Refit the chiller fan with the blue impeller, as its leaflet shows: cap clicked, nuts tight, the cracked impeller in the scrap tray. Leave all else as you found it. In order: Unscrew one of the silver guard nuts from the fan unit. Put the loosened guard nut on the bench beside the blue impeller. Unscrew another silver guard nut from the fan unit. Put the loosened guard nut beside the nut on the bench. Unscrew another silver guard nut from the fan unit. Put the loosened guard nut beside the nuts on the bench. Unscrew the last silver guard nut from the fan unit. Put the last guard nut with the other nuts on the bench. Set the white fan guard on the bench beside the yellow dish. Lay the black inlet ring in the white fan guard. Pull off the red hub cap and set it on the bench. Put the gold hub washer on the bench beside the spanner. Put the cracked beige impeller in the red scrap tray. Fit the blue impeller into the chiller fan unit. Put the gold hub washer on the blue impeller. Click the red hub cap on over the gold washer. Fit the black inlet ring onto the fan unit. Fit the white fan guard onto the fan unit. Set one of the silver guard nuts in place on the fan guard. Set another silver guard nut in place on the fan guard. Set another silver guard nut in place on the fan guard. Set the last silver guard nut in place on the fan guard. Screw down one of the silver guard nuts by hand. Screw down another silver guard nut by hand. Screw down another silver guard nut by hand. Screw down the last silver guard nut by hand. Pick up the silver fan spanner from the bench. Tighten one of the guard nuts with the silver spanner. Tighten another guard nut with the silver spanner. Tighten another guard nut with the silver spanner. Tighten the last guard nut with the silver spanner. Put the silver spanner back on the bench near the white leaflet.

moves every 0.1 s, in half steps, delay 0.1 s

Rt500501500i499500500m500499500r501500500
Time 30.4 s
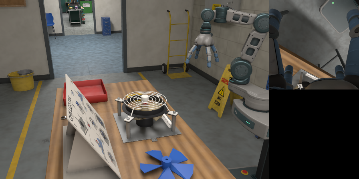C522 R598598593500600500515500401160t500407658i593500658m500593658r407500658e666541570

R500498500t500512500i488500500m500488500r512500500
R500494500e503496511
R500494500t500511499i489500499m500489499r511500499e503496514
Rt500510499i490500499m500490499r510500499
Rt500511500i489500500m500489500r511500500
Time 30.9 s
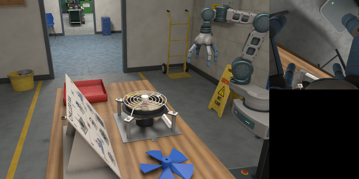C522 R599597593500600500515500401142t500420657i581500658m500581658r419500658e667541572

Rt500513500i488500500m500488500r512500500
Rt500513500i488500500m500488500r512500500
R500498500t500512500i488500500m500488500r512500500
R500490500t500512500i488500500m500488500r512500500e500488500
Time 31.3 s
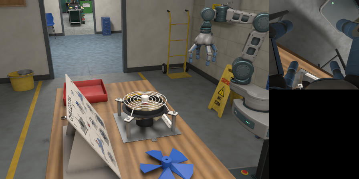C522 R599597593500600500515500401112t500436657i567500658m500567658r433500658e667541572

R500474500t500512500i488500500m500488500r512500500e500472500
R500458500t500512500i488500500m500488500r512500500e500460500
R500448500t500512500i488500500m500488500r512500500e500456503
R500448500t500512500i488500500m500488500r512500500e500454503
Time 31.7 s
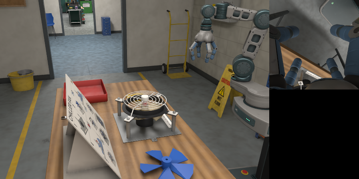C522 R598590593500600500515500401084t500450657i553500658m500553658r447500658e667533572

R501454499t500512500i488500500m500488500r512500500e500454500
R501466499t500512500i488500500m500488500r512500500e499458496
R500484500t500512500i487500500m500487500r513500500
Rt500511500i487500500m500487500r513500500
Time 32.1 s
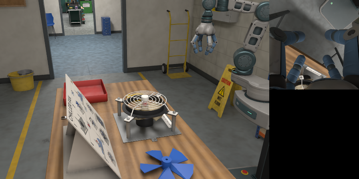C522 R599582593500600500515500401055t500465658i540500658m500540658r460500658e667525572

Rt500505500i488500500m500488500r512500500
Rt500504500i494500500m500494500r506500500
Rt500501499i498500499m500498499r502500499
Rt500506498i494500497m500494497r506500497
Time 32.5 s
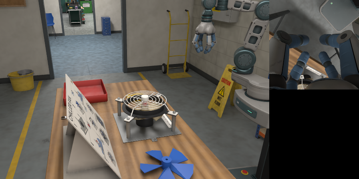C522 R599582593500600500515500401036t500473658i528500658m500528658r472500658e667525572

Rt500501500i499500500m500499500r501500500 B500500497
Rt500503499i493500498m500493498r507500498 B502500489
Rt500506497i488500495m500488495r512500495 B504500478
Rt500510495i483500492m500483492r517500492 B506500466
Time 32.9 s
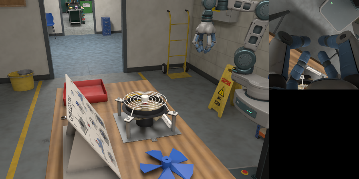C522 R599582594500600500513500401030t500476657i525500657m500525657r475500657e667525572

Rt500497502i504500502m500504502r496500502 B508500455
R501500501i510500505m500510505r490500505 B510500446
Rt500492504 B511499439
B512499433
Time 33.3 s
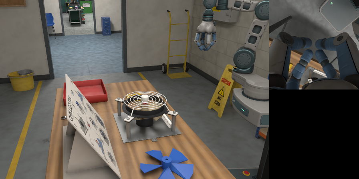C522 R604582605500600500498500400026t500476657i522500656m500522656r478500656e668525574

B513499429
B513499426
B513499424
R501500501 B514499424
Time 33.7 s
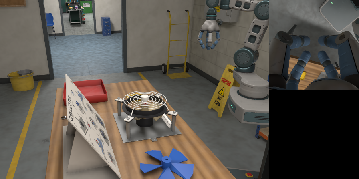C522 R614582618500600500478500402031t500475657i525500657m500525657r475500657e670525575

B514499427
B512499432
B511499438
B510499445
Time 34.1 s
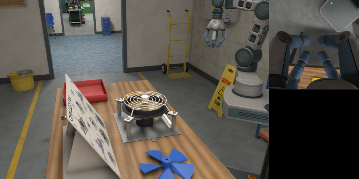C522 R629582632500600500455500411031t500475657i525500657m500525657r475500657e673525576

R499500499 B508499454
R499500499 B507499464
B505500474
B503500485
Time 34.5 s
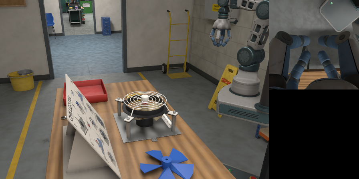C522 R638582638500600500443500418031t500475657i525500657m500525657r475500657e674525576

R499498499 B503500495
B510500500
B524500501
B537500501
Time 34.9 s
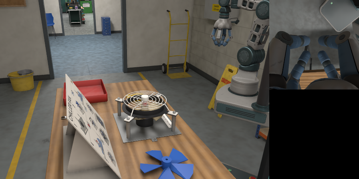C522 R638582639500600500442500419031t500475657i525500657m500525657r475500657e673525577

B547500502
B554500501
B558500501
B557500500
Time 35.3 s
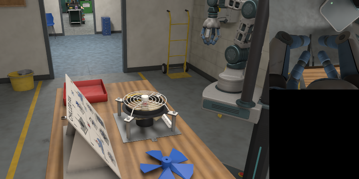C522 R619582653500600500442500419031t500475657i525500657m500525657r475500657e651525593

B552500500
B543500500
B532500500
B519500500
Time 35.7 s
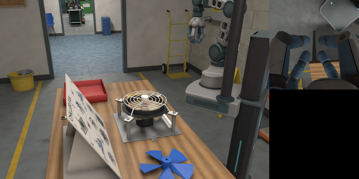C522 R601582666500600500442500419031t500475657i525500657m500525657r475500657e635525605

B507500502
B502500507
B502500517
B504500528
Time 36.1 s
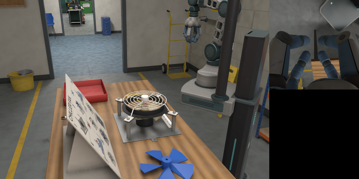C522 R597582667500600500443500418031t500475657i525500657m500525657r475500657e632525606

R497500500 B506500539
B507500548
R497500500 B508500556
B509501562
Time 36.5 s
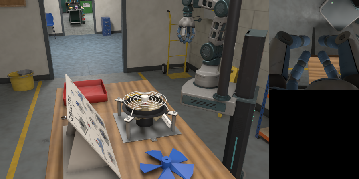C522 R582582665500600500454500411031t500475657i525500657m500525657r475500657e625525609

B511501568
B512501572
B512501576
B512501578
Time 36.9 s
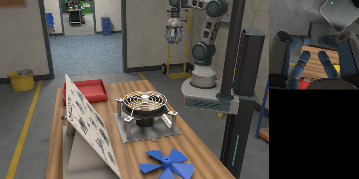C522 R559582658500600500474500403031t500475657i525500657m500525657r475500657e612525612

B512501577
B512501575
B511501573
B510501569
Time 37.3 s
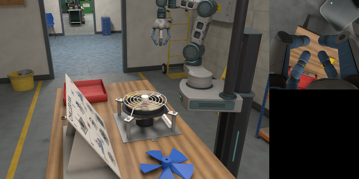C522 R536582644500600500498500400031t500475657i525500657m500525657r475500657e599525612

B510501563
B509501556
B508501548
B506501539
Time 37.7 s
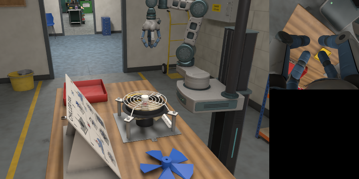C522 R521582628500600500517500401031t500475657i525500657m500525657r475500657e588525609

B505500529
R501500501 B503500519
B501500509
hold
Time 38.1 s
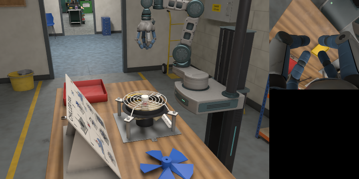C522 R515582622500600500524500403031t500475657i525500657m500525657r475500657e585525608

R501500501
hold
hold
hold
R499500499500502500500
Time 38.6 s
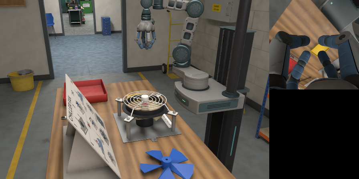C522 R515582622500600500525500403031t500475657i525500657m500525657r475500657e585525608

R496500496500506500500
R493502493500510500500
R487502490500514500500
R485502487500520500500
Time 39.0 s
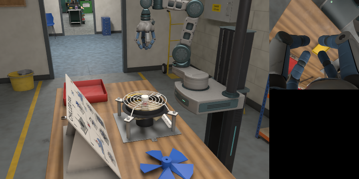C522 R514582620500600500518500402031t500475657i525500657m500525657r475500657e584525608

R480502483500526500500
R478504480500532500500
R473504476500536500500
R472506472500540500500
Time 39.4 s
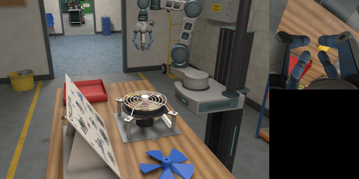C522 R509583616500600500495500400031t500475657i525500657m500525657r475500657e580525608

R471506467499544501500
R468506464497548500500
R466508460499552499500
R465510456499556499500
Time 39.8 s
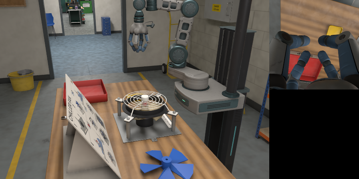C522 R503584610500600499465499406031t500475657i525500657m500525657r475500657e576525607

R464510452499558499500
R464510449499562501500
R464512446499564501500
R466512440499566499500
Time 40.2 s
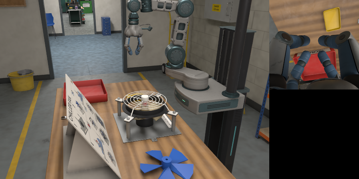C522 R495586597500600499424499435031t500475657i525500657m500525657r475500657e566524603

R466512438499570499500e461498486
R468512433499572499500e462498484
R472512432500572500500e463498480
R474512431500572500500
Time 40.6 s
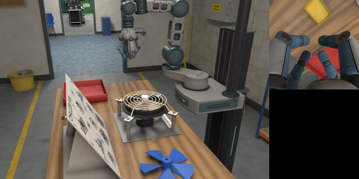C522 R489588585501600498403500475031t500475657i525500657m500525657r475500657e560524601

R476512428500572500500
R479512428499572499500
R482514425500572497500
R485514425501572499500
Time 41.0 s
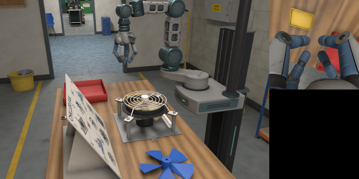C522 R484591568501600499406502534031t500475657i525500657m500525657r475500657e551524592

R488512425500572500500e472500472
R492512429500570500500
R493512431500566500500
R498512429500564500500
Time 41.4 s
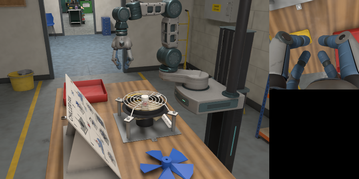C522 R482594554501600499431502572031t500475657i525500657m500525657r475500657e546524587

R500512432501562501500
R503510438501560501500
R502510439500556500500e483502472
R505510442500552500500e483502474
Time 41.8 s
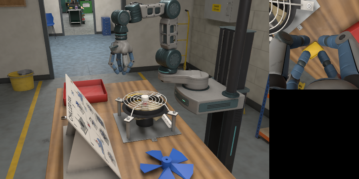C522 R482597538501600500474501597031t500475657i525500657m500525657r475500657e542524577

R507510448500548500500
R509508452500544500500
R507508456500540500500
R506506463501534501500
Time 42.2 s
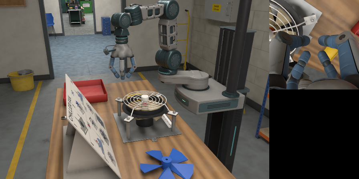C522 R483598529501600500504500600031t500475657i525500657m500525657r475500657e540524573

R507506468501530501500
R507506470499526501500
R506504477499520501500
R504502484500514500500
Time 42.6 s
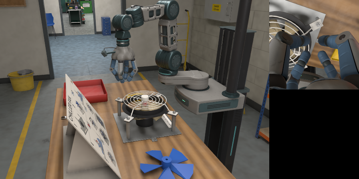C522 R485600522500600500525500597031t500475657i525500657m500525657r475500657e539524568

R501502490500510500500
R501502496
R501500499500502500500
hold
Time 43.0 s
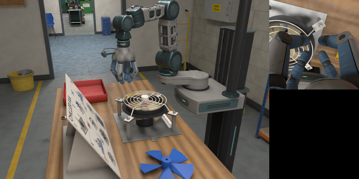C522 R485600520500600500531500595031t500475657i525500657m500525657r475500657e539524567

hold
hold
R489518506500512500500t500504500i496500500m500496500r504500500
R477540508500524500500t500512500i488500500m500488500r512500500
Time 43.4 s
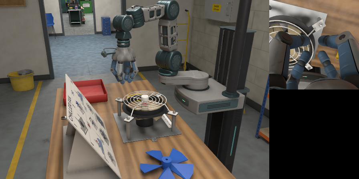C522 R485600520500600500532500595031t500475657i525500657m500525657r475500657e539524566

R469558508500528500500t500512500i488500500m500488500r512500500
R466562508500528500500t500504499i494500498m500494498r506500498
R475558505500524500500t500513493i480500489m500480489r520500489
R484546504499518501500t500505498i493500497m500493497r507500497e479506496
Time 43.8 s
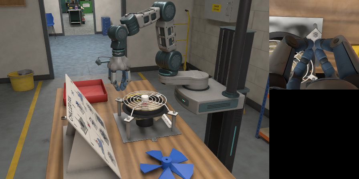C522 R478614522501600500552499585006t500487656i512500655m500512655r488500655e532526562

R496524501t500513494i482500490m500482490r518500490e489504503
Rt500506498i490500496m500490496r510500496
R500500500t500501500i499500500m500499500r501500500
Rt500499500i501500500m500501500r499500500
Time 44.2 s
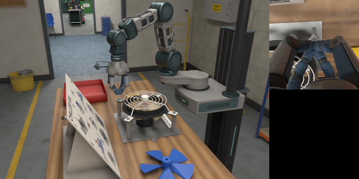C522 R477617522500600500555500583003t500489656i511500656m500511656r489500656e531526563

Rt500498501i502500501m500502501r498500501
Rt500501499i498500499m500498499r502500499
Rt500502499m500497499
Rt500508496i488500494m500488494r512500494
Rt500509496i487500493m500487493r513500493
Rt500502500i497500499m500497499r503500499
Ri499500500m500499500r501500500
Rt500498501i503500501m500503501r497500501
Rt500502499i498500499m500497499r502500499
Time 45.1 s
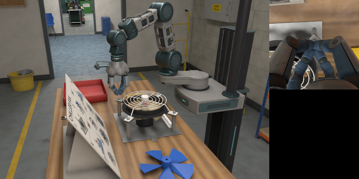C522 R477617522500600500555500583005t500488657i512500657m500512657r488500657e531526563

Rt500501500i499500500m500498500r501500500
Rt500505498i494500497m500493497r506500497
Rt500502499i497500499m500497499r503500499
Rt500500501i500500501m500500501r500500501
Rt500499501
hold
Rt500501499
R500508500500508500500m500499499
R501522499503520500500
R501530499503522500500
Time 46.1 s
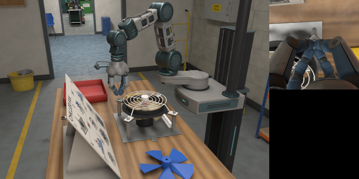C522 R477618522500600500559500581006t500487658i513500658m500513658r487500658e530526562

R500530500
R501520501
hold
hold
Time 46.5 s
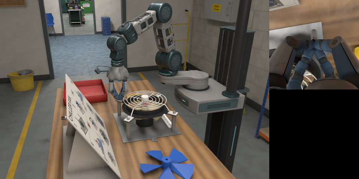C522 R477623522500600501565499576006t500487658i513500658m500513658r487500658e529527560

R500504500
hold
R500504500500492500500i499500499r501500499
R500506500500452500500
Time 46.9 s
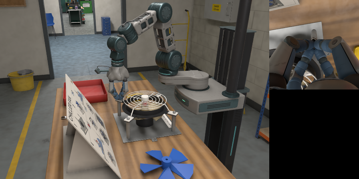C522 R477623522500600501563500577006t500487658i512500658m500513658r488500658e529527561

R501508501499406499500
R501508501499384499500m500498500
R500508500501378499500
R500506500501376499500
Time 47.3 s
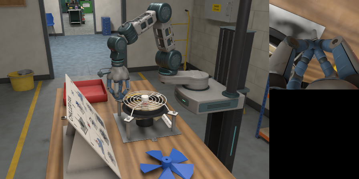C522 R477623522500600500493499600006t500487658i513500657m500513658r487500657e529527562

R500508500501376499500m500498499
R500508500499376499500i498500500
R500506500499376499500r502500500
R500506500500376497500t500502500
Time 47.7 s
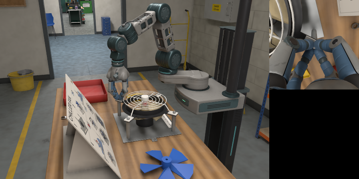C522 R477623522500600500424500565006t500487658i513500657m500513658r487500657e528528563

R500508500501376499500
R500508500500376500500m500497499e493508510
R500508500500378500500t500502499e491510511
R500508500501378499500i498500499
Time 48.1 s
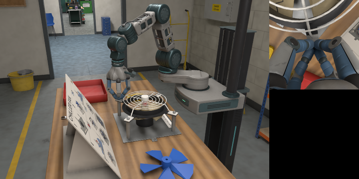C522 R477623522499600500402499481006t500487658i512500658m500513658r487500658e527529565

R500508500501376499500
R500508500500376497500r503500499
R500508500500376497500
R500508500501376499500t500502498m500497498
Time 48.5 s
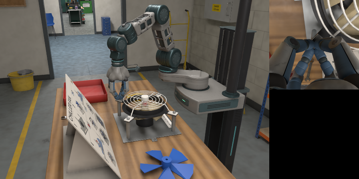C522 R477623522500600500464500407006t500487658i512500658m500513658r488500658e526530567

R500508500500376500500t500503498
R500508500500376500500
R500508500500376500500
R501508499501378499500
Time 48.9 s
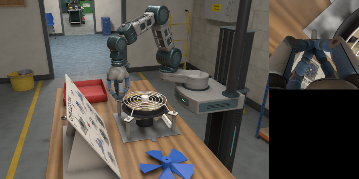C522 R477623522500600500551500414006t500488657i512500658m500512657r488500658e526530567

R500508500501378499500
R500508500501376499500t500503499i497500499m500496499r503500498
R501508501500376500500
R501508501500376500500
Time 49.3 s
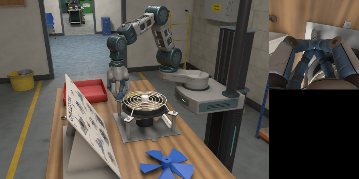C522 R477623522500600500599500486005t500488657i513500658m500512657r488500657e526531567

R500508500500384500500
R500508500501426499500
hold
R500508500500494500500
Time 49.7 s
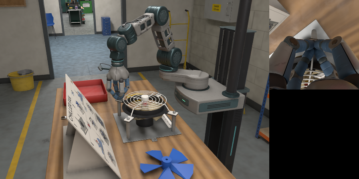C522 R477623522500600501592500539005t500488657i512500658m500512658r488500657e526531568

hold
Rr502500499
R500502500500526500500
R500492500500570500500e501502504
